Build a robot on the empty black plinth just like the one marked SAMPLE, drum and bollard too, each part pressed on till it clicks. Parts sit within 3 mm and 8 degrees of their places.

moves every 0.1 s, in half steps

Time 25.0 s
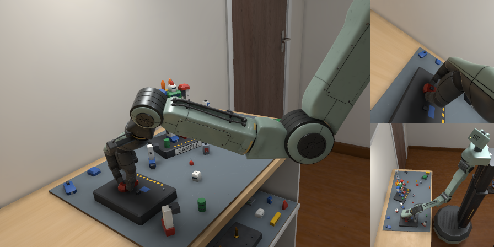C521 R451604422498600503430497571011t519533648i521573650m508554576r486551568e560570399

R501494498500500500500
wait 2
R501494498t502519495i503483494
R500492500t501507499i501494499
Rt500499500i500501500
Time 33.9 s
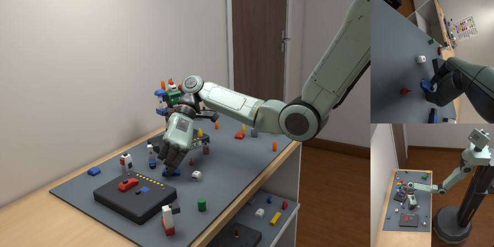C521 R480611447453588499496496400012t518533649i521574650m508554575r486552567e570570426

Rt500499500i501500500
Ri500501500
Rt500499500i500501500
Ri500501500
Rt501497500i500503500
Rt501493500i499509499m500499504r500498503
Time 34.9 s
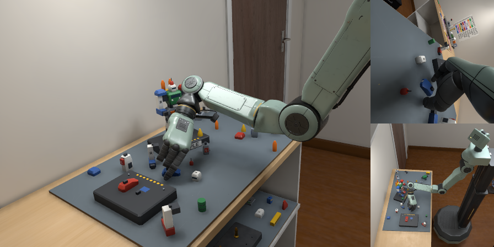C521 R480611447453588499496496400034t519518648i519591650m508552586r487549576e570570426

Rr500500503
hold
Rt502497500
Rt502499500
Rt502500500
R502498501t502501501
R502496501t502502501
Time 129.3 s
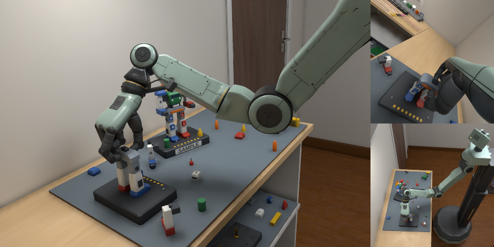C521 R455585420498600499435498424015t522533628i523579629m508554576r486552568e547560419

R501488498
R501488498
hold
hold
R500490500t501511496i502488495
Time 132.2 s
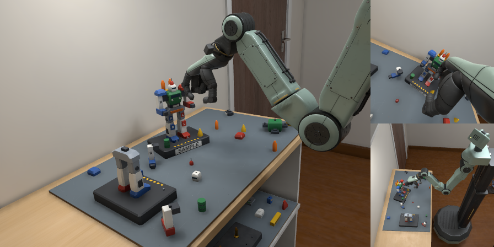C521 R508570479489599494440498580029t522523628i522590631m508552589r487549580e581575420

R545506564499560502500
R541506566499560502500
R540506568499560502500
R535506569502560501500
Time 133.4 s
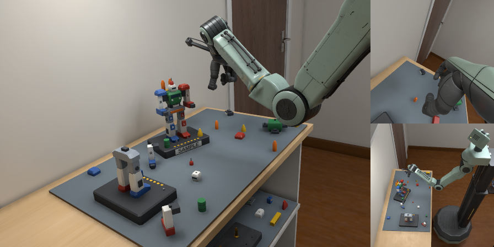C521 R528572529485598514565499576029t522523628i522590631m508552589r487549580e569565438

R527504583503554500500
R530506586504550501500
R531506587504548501500
R529504583503542500500
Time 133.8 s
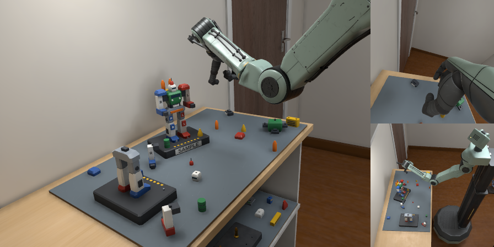C521 R535573548491597521588499547029t522523628i522590631m508552589r487549580e563554452

R528504579503536500500
R526508575503528500500
R526512572503522500500
R522516561502514501500
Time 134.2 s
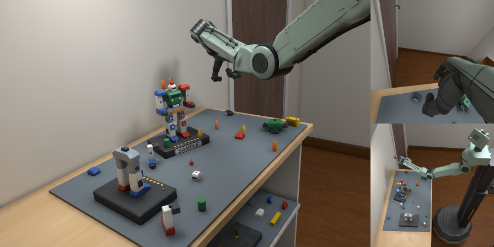C521 R540575564495597523596498528029t522523628i522590631m508552589r487549580e561540466

R515520544
R509520526
R505514512
hold
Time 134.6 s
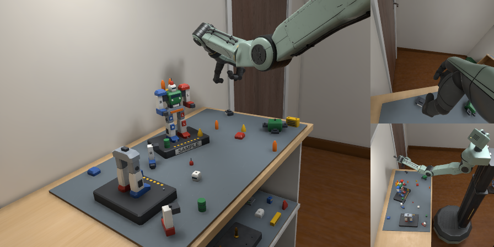C521 R542579570495597524596499527029t522523628i522590631m508552589r487549580e561534470

hold
hold
R500504500
R500514500e500512500
R500528500e500530500
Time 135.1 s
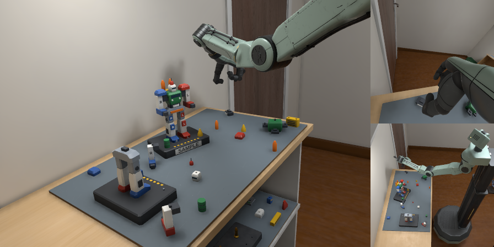C521 R542580570495597524596499527029t522523628i522590631m508552589r487549580e561536470

R500542500e500542500
R500550500e500544500
R500552500e500542500
R500544500e500540500
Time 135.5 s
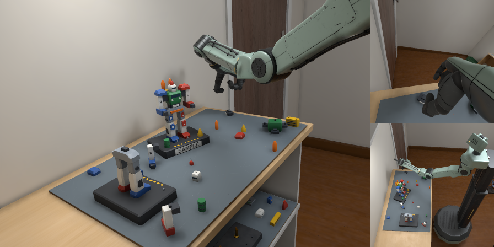C521 R542589570495597524596499527029t522523628i522590631m508552589r487549580e561545470

R500538500e500540500
R500536500e500540500
R500540500e500540500
R500540500e500540500
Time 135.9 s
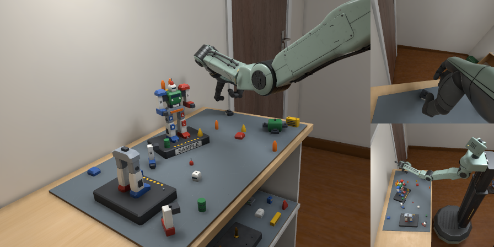C521 R542600570495597524596499527029t522523628i522590631m508552589r487549580e561554470

R500540500e500540500
R500538500e500540500
R500532500e500540500
R500522500e499534502
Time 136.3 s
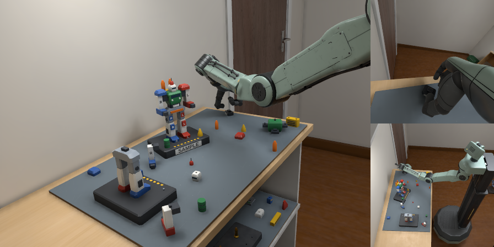C521 R542608570495597524596499527029t522523628i522590631m508552589r487549580e561563470

hold
hold
hold
hold
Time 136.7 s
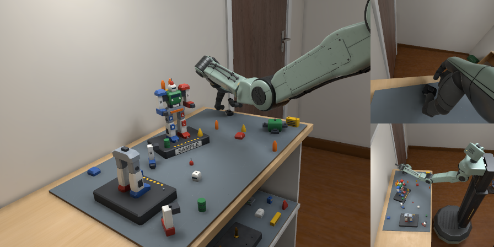C521 R542609570495597524596499527029t522523628i522590631m508552589r487549580e561565470

R500504497
R501512498501502498500
R501522498500504497500
R501528498
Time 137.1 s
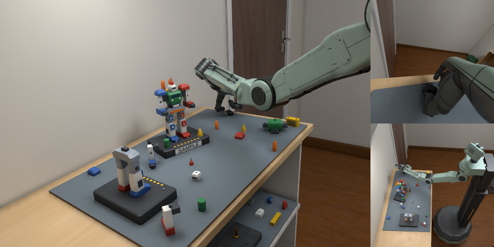C521 R543612569496597524597498526029t522523628i522590631m508552589r487549580e561565470

R500528500
R500522500
R500512500
R500506500
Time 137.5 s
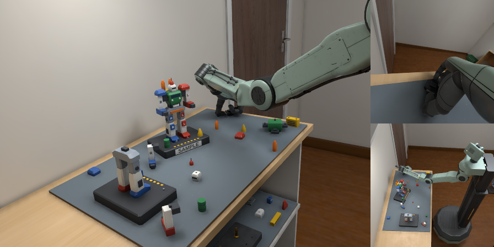C521 R543616569496597524597498525028t522523628i522590631m508552589r487549580e561565470

hold
Rt500499501
hold
Rt500501501i500499500
Rt500504501i500496500
Rt500504500i500495500
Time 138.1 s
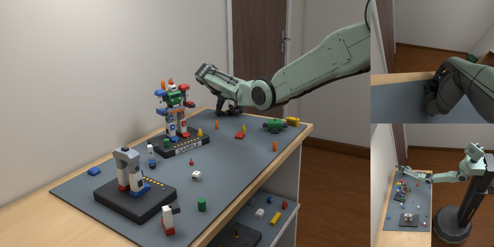C521 R542616569496597524597498525027t522524629i522588631m508552589r487549580e561565470

Rt500505500i500495500
Rt500505500i500495500
Ri501495500
Rt500504500i501495500
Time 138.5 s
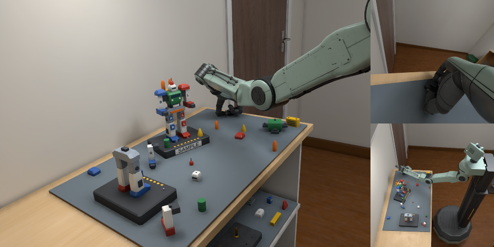C521 R542616569496597524597498525020t522527629i523581631m508552589r487549580e561565470

Rt500504500i501495500
Rt500504500i500495500
Rt500504500i500495500
Rt500500499i500499500
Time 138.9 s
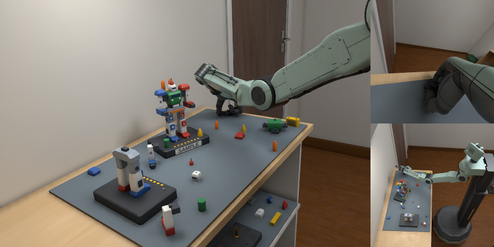C521 R542616569496597524597498525015t522530629i523576631m508552589r487549580e561565470

Rt500504499i501496498m500500499r500500499
Rt501508497i502492495m500500496r500500496
Rt501511496i502489494
Rm500500496r500500496
Rt500511496i502487494m500500496r500500497
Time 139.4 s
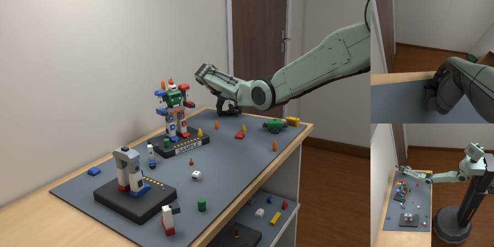C521 R542616569496597524597498525012t523533628i524576630m508552585r487549576e561565470

R502504501m500500496r500500497
Rm500500496r500501497
hold
Rm500500496r500501497
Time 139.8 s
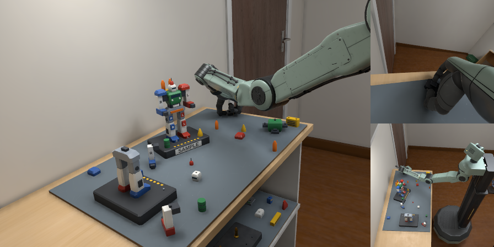C521 R542616569496597524597498525012t523533629i523576631m508552580r487549572e561565470

hold
Rt499510496m500501498r500501497
R500500500
R501490498e501486498
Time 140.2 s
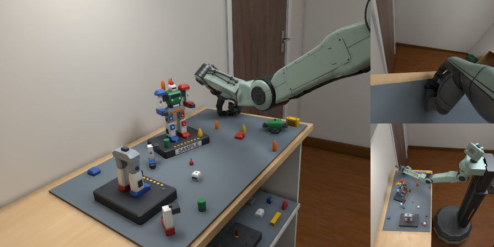C521 R542616569496597524597498525012t523533629i523576631m508553576r487551568e561565470

R500478500t499508497i502488495m500501499r500501499e501474498
R500464500t499504498i501491497e500464500
R501458498t499503498i501492497e500462500
R500448500e500458500
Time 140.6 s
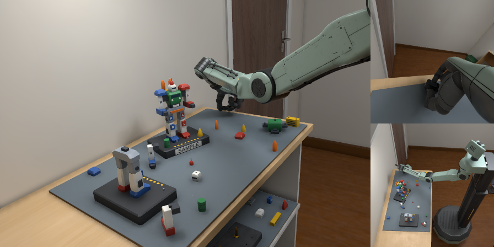C521 R543609569496597524597498525013t522533629i523577631m508554576r486552567e561558470

R500452500e500458500
R500456500e500458500
R500458500e500460500
R500462500e500462500
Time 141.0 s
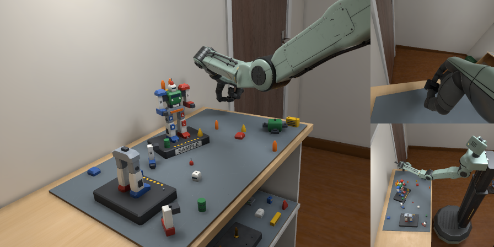C521 R543600569496597524597498525013t522533629i523577631m508554576r486552567e561548470

R500466500e500462500
R500462500e500462500
R500460500e500462500
R500462500e500462500
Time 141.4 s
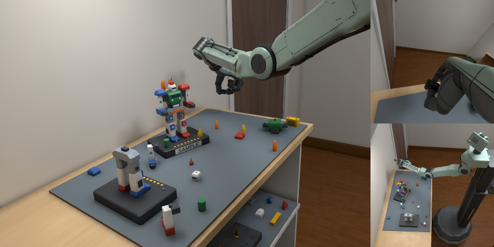C521 R543590569496597524597498525013t522533629i523577631m508554576r486552567e561540470

R500466500e500462500
R500464500e500462500
R500460500e501462498
R500460500e500462500
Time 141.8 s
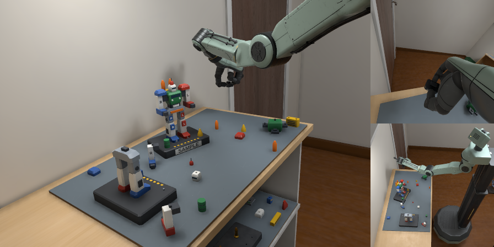C521 R543582569496597524597498525013t522533629i523577631m508554576r486552567e561531470

R501464498e500462500
R500460500e500460500
R500462500e500460500
R500460500e500460500
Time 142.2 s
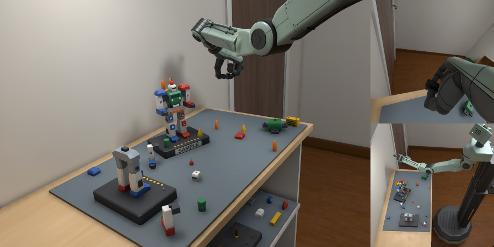C521 R543573569496597524597498525013t522533629i523577631m508554576r486552567e561523470

R500462500e500462500
R500462500e500462500
R500464500e500462500
R500470500e500462500
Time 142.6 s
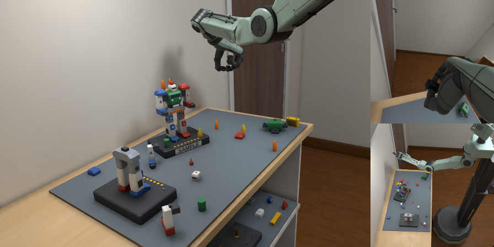C521 R543565569496597524597498525013t522533629i523577631m508554576r486552567e561514470

R498480499e501468498
R498490499e501484498
hold
hold
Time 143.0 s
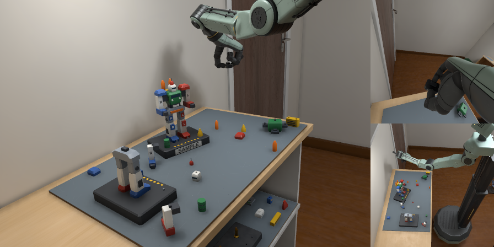C521 R543562569496597524597498525013t522533629i523577631m508554576r486552567e561510470

hold
R498490493500496500500
R496482483500492500500
R489484467500486500500
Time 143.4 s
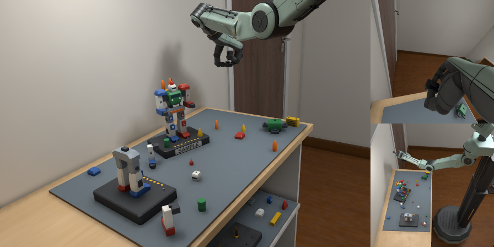C521 R542561568496597524596498527013t522533629i523577631m508554576r486552567e561513468

R485490453500480500500t499504498i502490496
R484494447500476500500t499506497i502489495
R482496440500472500500t500507497i503488494
R479500432500466500500t500508496i502487493
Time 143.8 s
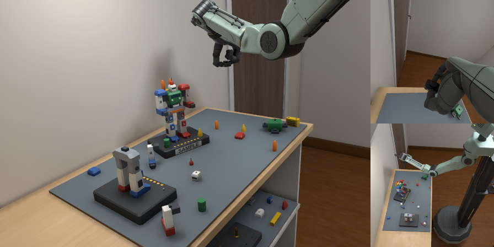C521 R538559556491597523589498545013t522533629i524577631m508554576r486552567e565527457

R477506425500460500500t500509496i502486493
R474506420500452500500t500510496
R472506416500446500500
R472508416499444502500
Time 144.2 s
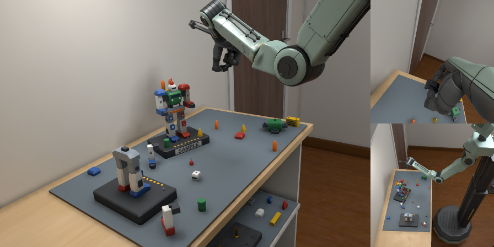C521 R532560538484597518568497574013t522533629i523576631m508554576r486552567e572541440

R474508420499444502500
R474506423500442500500
R474506423500440500500
R473506424499438502500
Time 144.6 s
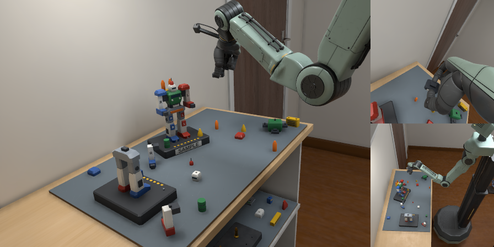C521 R527561520478597510529497596013t522533629i523576631m508554576r486552567e582549426

R474506425499438502500
R473506427499438502500
R473506427497438500500
R472506429497438500500
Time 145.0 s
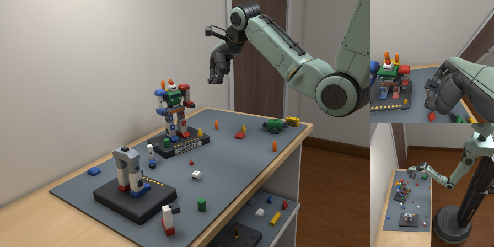C521 R521562503477597499483497598013t522533629i523576631m508554576r486552567e590553417

R470508430499436502500
R466506432497436503500
R462506434497438503500
R458506435499436502500
